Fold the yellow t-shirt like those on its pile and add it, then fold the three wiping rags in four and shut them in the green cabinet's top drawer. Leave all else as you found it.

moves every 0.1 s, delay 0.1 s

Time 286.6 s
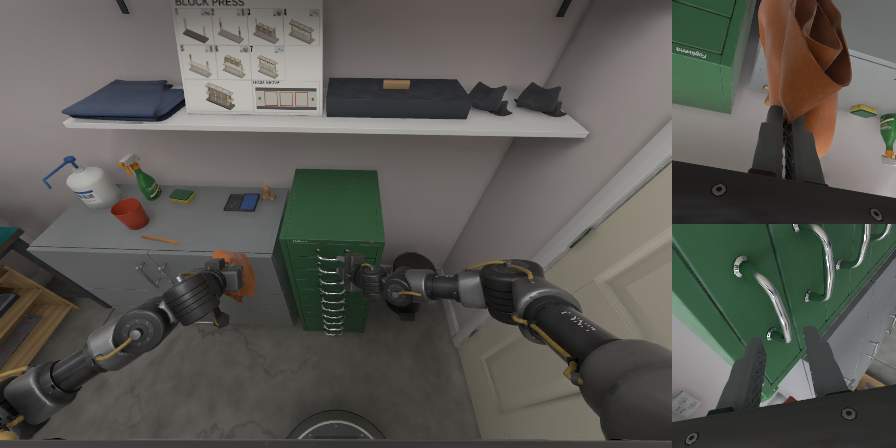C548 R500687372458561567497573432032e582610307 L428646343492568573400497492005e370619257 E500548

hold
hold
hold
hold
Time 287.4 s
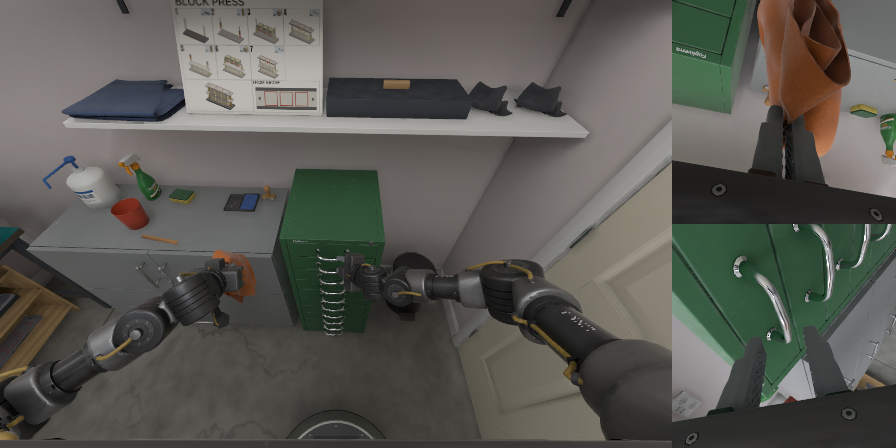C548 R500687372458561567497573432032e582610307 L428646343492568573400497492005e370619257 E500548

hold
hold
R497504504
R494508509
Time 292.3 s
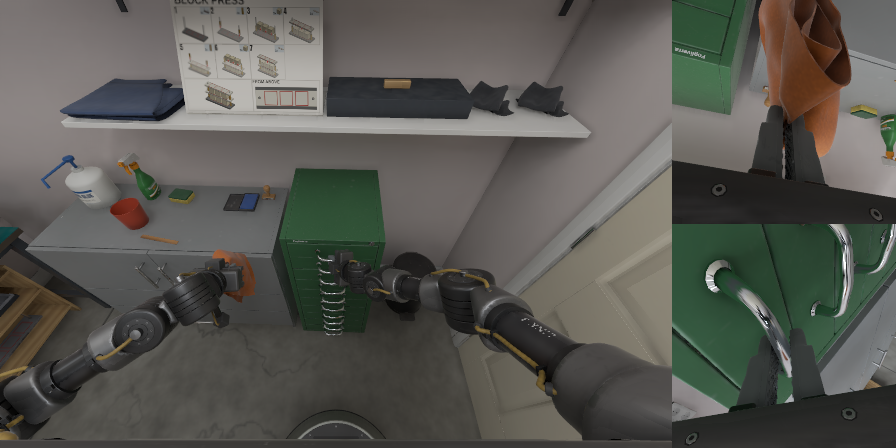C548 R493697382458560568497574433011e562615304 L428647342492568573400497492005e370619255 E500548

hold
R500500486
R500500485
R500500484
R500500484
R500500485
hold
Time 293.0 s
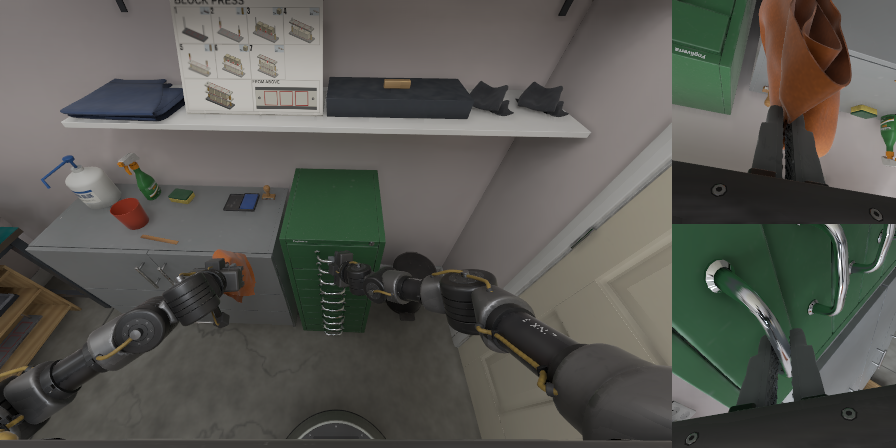C548 R493697380458560568497574433011e563616304 L428647342492568573400497492005e370619256 E500548

hold
hold
hold
hold
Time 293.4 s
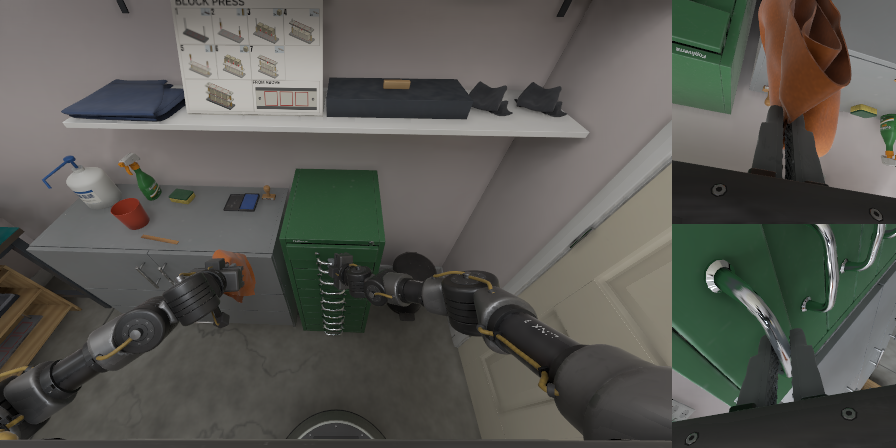C548 R492697379459560568497574433011e564616304 L428646343492568573400497492005e370619256 E500548

R500500491
R500500484
R500500479
R500500479
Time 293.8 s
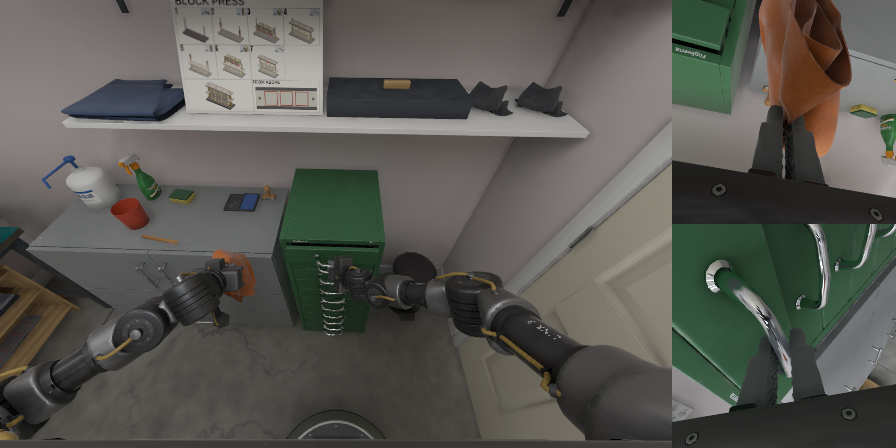C548 R492697375459560568497574433011e566616304 L428646342492568573400497492005e370619256 E500548

R500500481e510500500
R500500481
R499500476
R499500471
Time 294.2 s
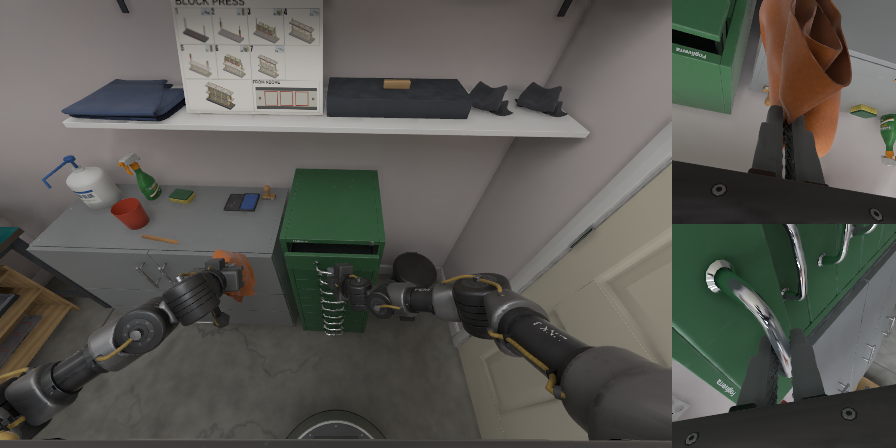C548 R492697369459560568497574433011e570617303 L428646343492568573400497492005e371620256 E500548

R499500466
R499500465
R499500465
R499500465
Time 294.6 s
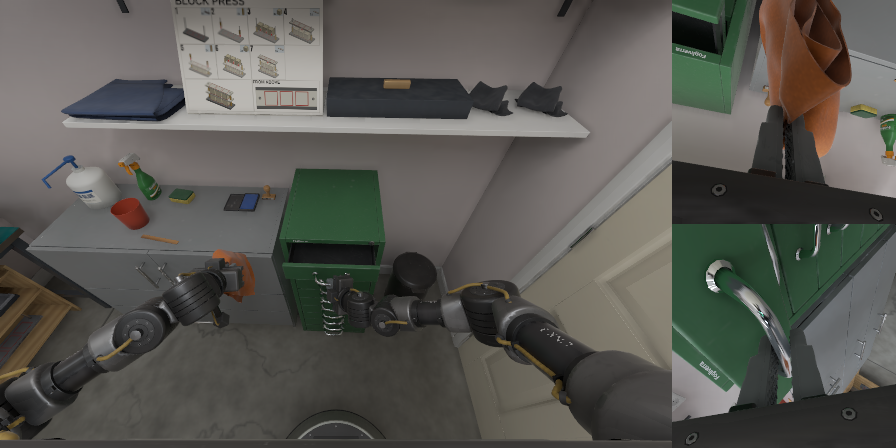C548 R492697355459560568498574433011e575620299 L428646343492568573400497492005e371620256 E500548

R499500466e508504493
R499500465
R499500466
R499500465
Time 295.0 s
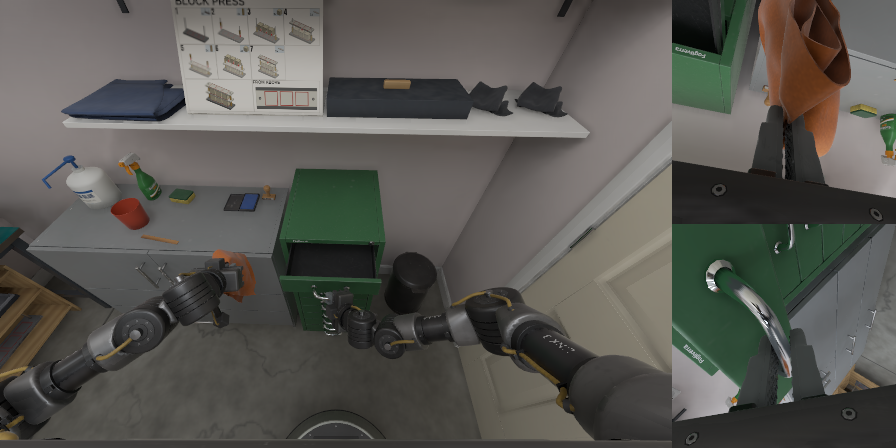C548 R491697343459560568498574433011e577622296 L428646343492568573400497492005e370619256 E500548

R499500465
R499500466e501506492
R499500473
R499500480
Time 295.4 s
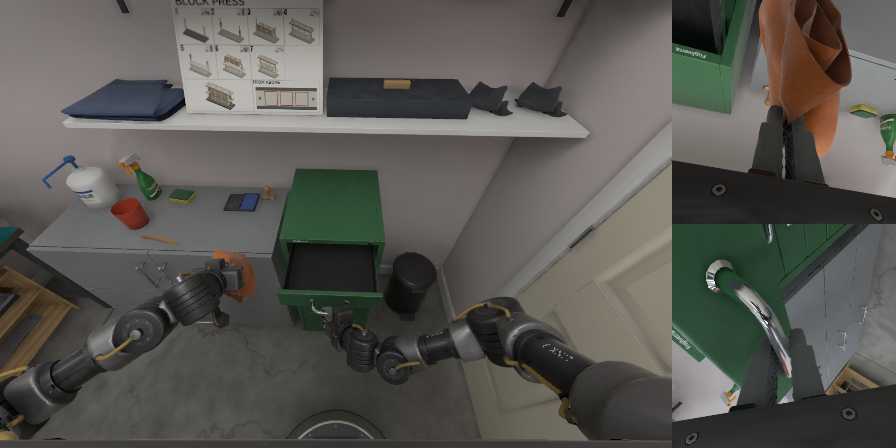C548 R491697332459560568498574433011e578624294 L428646343492568573400497492005e370619256 E500548

R500500485
R500500485
R500500485
R500500485
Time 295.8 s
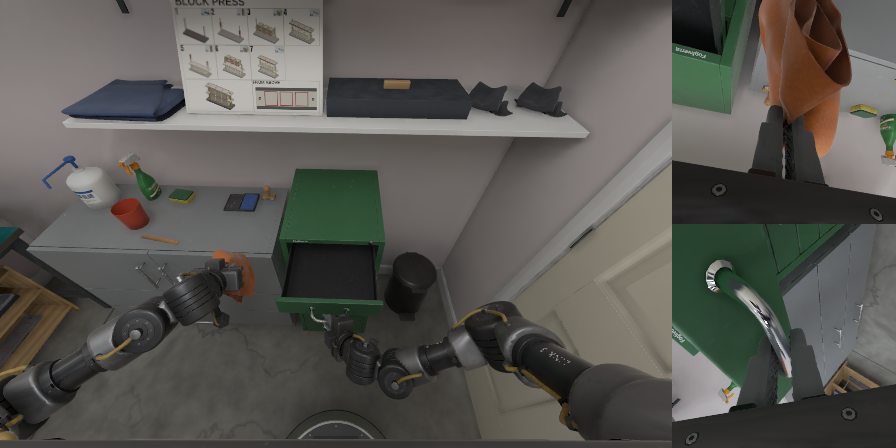C548 R491697326459560568498574433011e577626292 L428647343492568573400497492005e370619257 E500548

R500500485
R500500486
R500500490
hold
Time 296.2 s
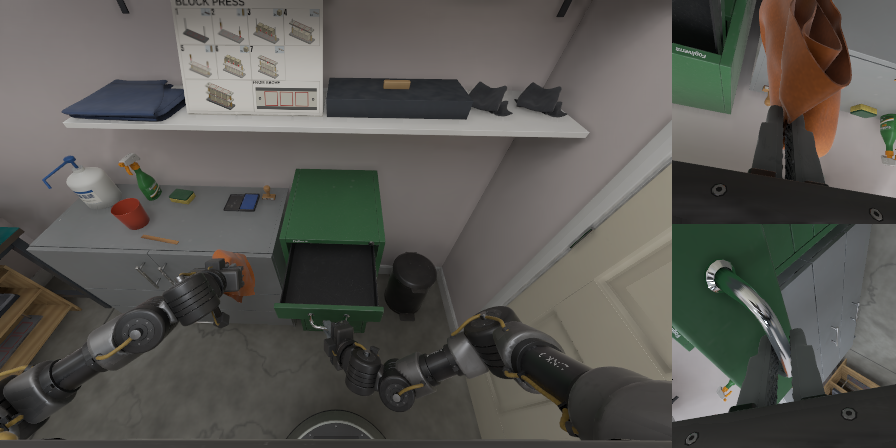C548 R490697322459560568498574433011e577627290 L428646343492568573400497492005e370619257 E500548

hold
hold
R500500495
R500500491
R500500487
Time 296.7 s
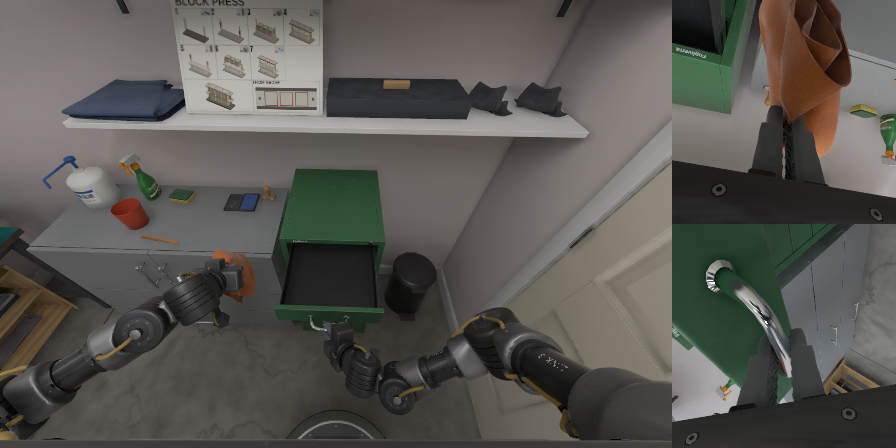C548 R490697321459560568498574433011e577628289 L428646343492568573400497492005e370619257 E500548

R500500488e499501499
R500500491
hold
hold
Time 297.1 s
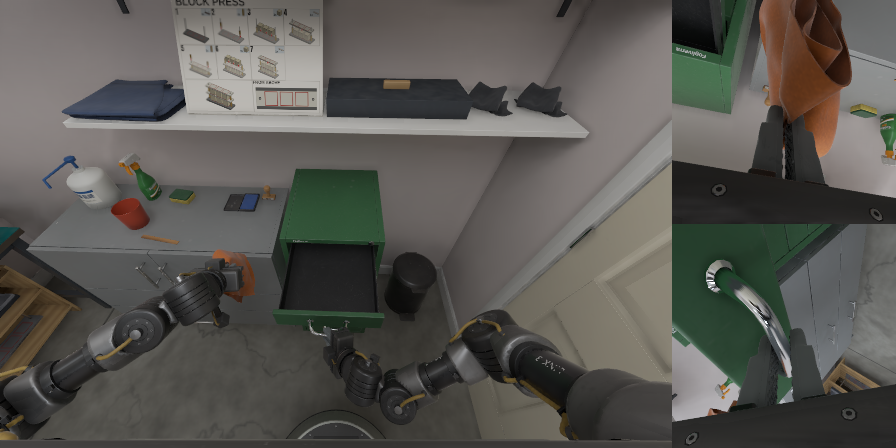C548 R490697317458560568498574433011e576629289 L428646343492568573400497492005e370619257 E500548

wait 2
R500500495
R500500491e504505492
R499500488e504508488
R500500488e505508488 Le500501499
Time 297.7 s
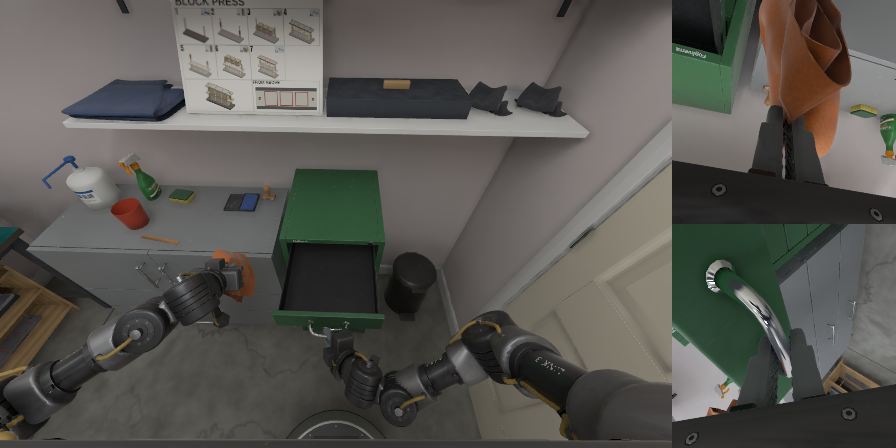C548 R490697315458560568498574433011e576630286 L428646343492568573400497492005e370619256 E500548

R500500491e503505492
hold
hold
hold
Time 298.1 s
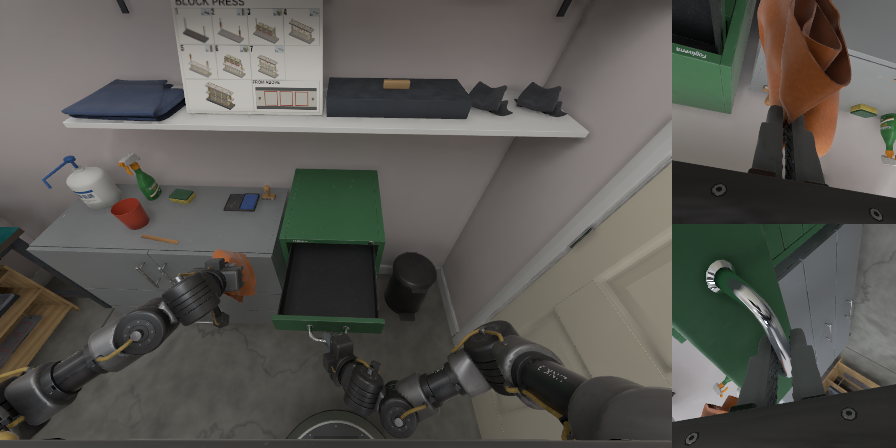C548 R490697313458560568498574433011e576631284 L428646343492568573400497492005e370619257 E500548

hold
hold
hold
R500500496
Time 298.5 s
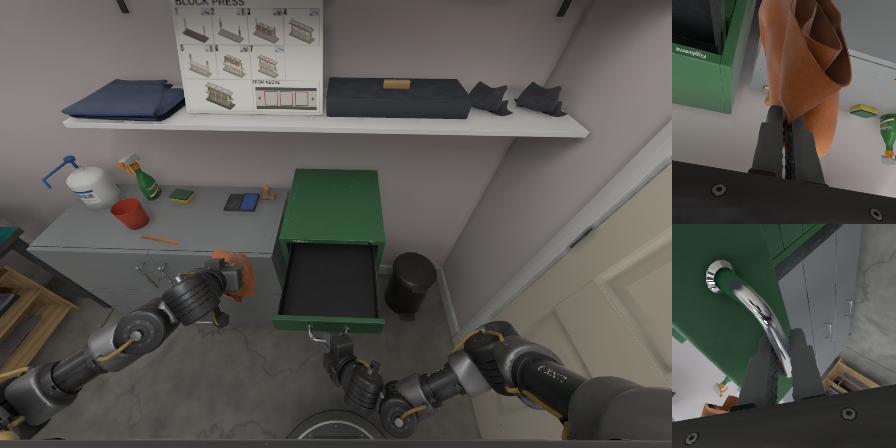C548 R490697313458560568498574433011e576631284 L428646343492568573400497492005e370619256 E500548

R500500492
R499500488
R499500487
hold
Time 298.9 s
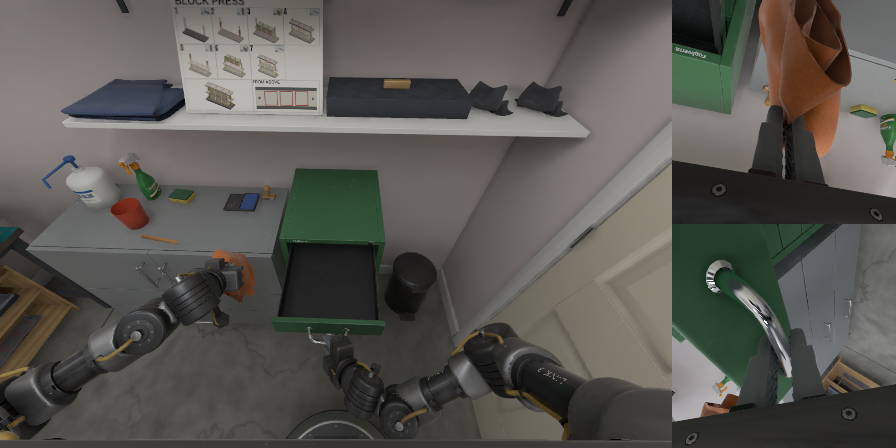C548 R490696311458560568498574433011e576632283 L428646342492568573400497492005e370619256 E500548

R500500495
hold
hold
hold
